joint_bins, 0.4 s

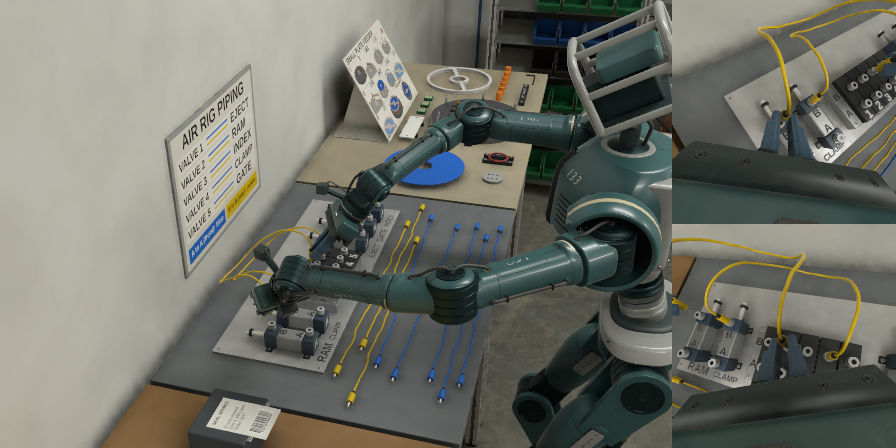R joints 94 1 -109 60 74 -44 48, 660 71 114, 59 27 -76, 41 -91 0, 12. L joints 86 41 -95 51 121 -52 -47, 686 285 111, 44 -46 -77, -72 -70 0, 11. Torso joints 410. Base. Camera 146 1530 1129, 26 -81 -52, -96 -29 -2

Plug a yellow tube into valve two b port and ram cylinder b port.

126 127 128 126 127 129 128 1 128 127 124 127 132 130 125 0 127 128 128 128
